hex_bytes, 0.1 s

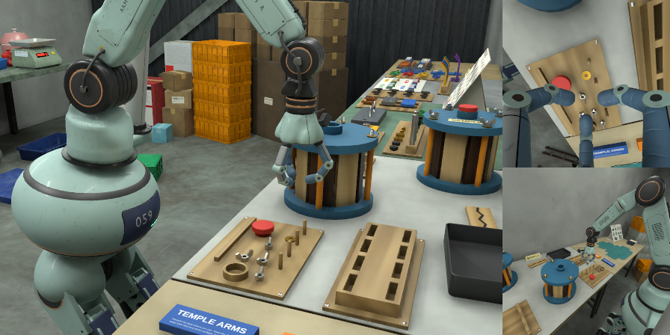R 95 379 980, -1 100 1, 31 2 -95, 32, tips 0 -24 132, 21 12 132, -21 12 133. Base. Camera 516, 0 33 94, 100 0 0

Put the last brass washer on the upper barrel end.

7E181391B7EE7F07D8C66800800800800800800800800800800800800
